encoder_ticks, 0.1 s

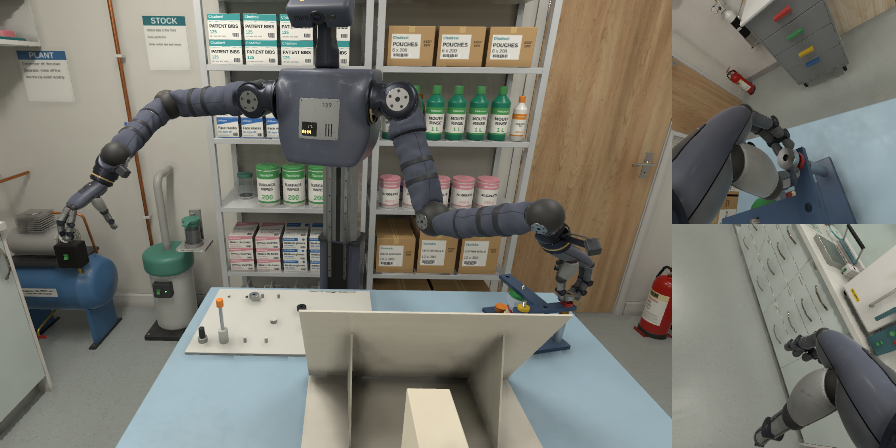R joints -4 86 -18 101 -131 43 -123, 475 -541 185, 0 0 -100, 91 -42 0, 96, tips 15 -12 123, 21 106 124, 4 106 125, -13 107 122, -28 104 102. L joints 19 21 49 85 -38 -101 66, 306 677 143, -1 0 -100, 63 -78 0, 20, tips 16 -29 124, 24 -64 125, 6 -63 124, -10 -40 61, -21 -40 55. Torso joints 920. Base. Camera 1217 436 615, -88 -30 -37, -33 94 1
2001,3031,1847,3195,561,2541,644,96,15,-12,123,21,106,124,4,106,125,-13,107,122,-28,104,102,2260,2283,2600,3016,1617,902,2797,20,16,-29,124,24,-64,125,6,-63,124,-10,-40,61,-21,-40,55,920,0,0,2048

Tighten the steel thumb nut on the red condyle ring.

1999,3033,1846,3196,559,2539,649,96,15,-12,123,21,106,124,4,106,125,-13,107,122,-28,104,102,2170,2276,2613,3111,1757,987,2615,5,17,-46,119,23,-57,122,6,-58,122,-10,-40,59,-21,-39,54,920,0,0,2048
